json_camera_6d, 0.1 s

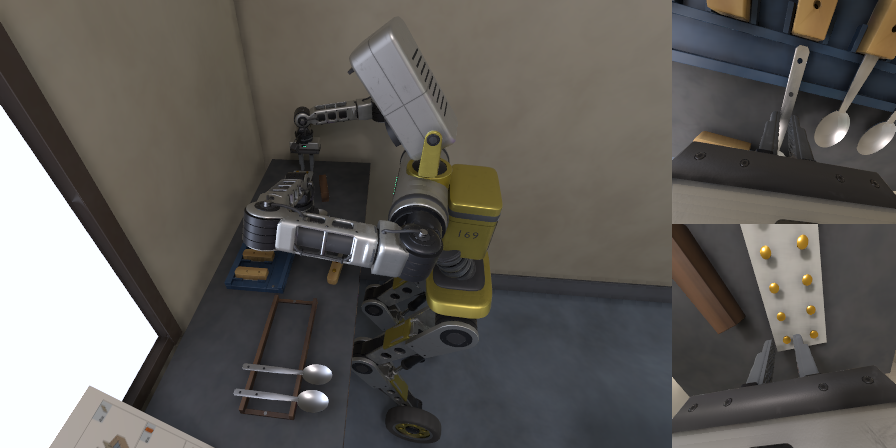R -114 -226 1389, 3 75 66, -99 -6 11, 27. L -87 46 1088, 9 75 65, 13 -66 74, 13. Base. Camera 792, -3 -75 -66
{"right": {"position": [-0.114, -0.226, 1.389], "rotation": [-0.120, 0.655, -0.746, -0.992, -0.056, 0.110], "gripper": 0.027}, "left": {"position": [-0.087, 0.046, 1.088], "rotation": [-0.988, -0.012, 0.156, 0.125, -0.658, 0.742], "gripper": 0.013}, "base": [0.000, 0.000, 0.000]}

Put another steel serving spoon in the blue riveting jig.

{"right": {"position": [-0.114, -0.226, 1.390], "rotation": [-0.119, 0.655, -0.746, -0.992, -0.056, 0.109], "gripper": 0.027}, "left": {"position": [-0.094, 0.046, 1.089], "rotation": [-0.988, -0.011, 0.156, 0.125, -0.658, 0.742], "gripper": 0.000}, "base": [0.000, 0.000, 0.000]}
